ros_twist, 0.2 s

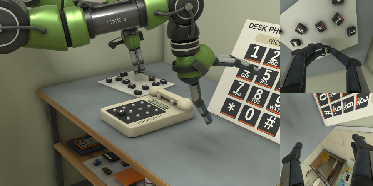R 534 -299 1012, 72 -12 -68, 67 -12 73, 126, tips 0 -75 146, 12 74 147, -12 74 147. L 572 317 896, 20 4 -98, 20 98 8, 18, tips 0 18 145, 12 -18 146, -12 -18 146. Base. Camera 23 -1002 1339, 36 86 -35, 92 -40 -3

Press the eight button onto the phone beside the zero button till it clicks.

right_twist: {linear: {x: -0.002, y: -0.001, z: 0.001}, angular: {x: 0.00, y: 0.00, z: 0.00}}
right_gripper: {position: 0.126}
right_thumb: {thumb_x: 0.000, thumb_y: 0.000, thumb_z: 0.000}
right_index: {index_x: 0.000, index_y: 0.000, index_z: 0.000}
right_middle: {middle_x: 0.000, middle_y: 0.000, middle_z: 0.000}
left_twist: {linear: {x: -0.103, y: -0.191, z: 0.059}, angular: {x: -0.11, y: -1.02, z: 0.21}}
left_gripper: {position: 0.004}
left_thumb: {thumb_x: 0.000, thumb_y: 0.000, thumb_z: 0.000}
left_index: {index_x: 0.000, index_y: 0.000, index_z: 0.000}
left_middle: {middle_x: 0.000, middle_y: 0.000, middle_z: 0.000}
cmd_vel: {linear: {x: 0.000, y: 0.000}, angular: {z: 0.00}}
